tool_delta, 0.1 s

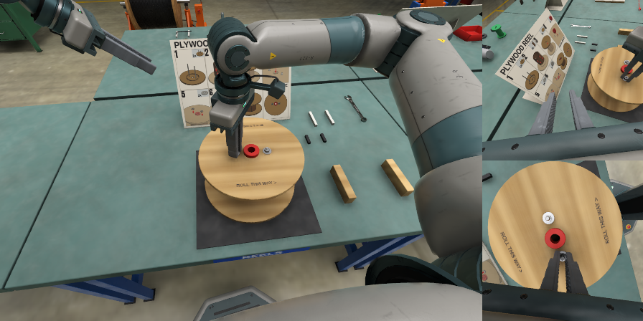R -15 426 366, 0 100 0, -38 0 -92, 12. L -233 278 517, 57 74 36, 54 0 -84, 29. Base. Camera 1449, 0 79 61, 100 0 0

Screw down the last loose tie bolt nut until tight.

R500499500500500511488 L500500500 B500500500
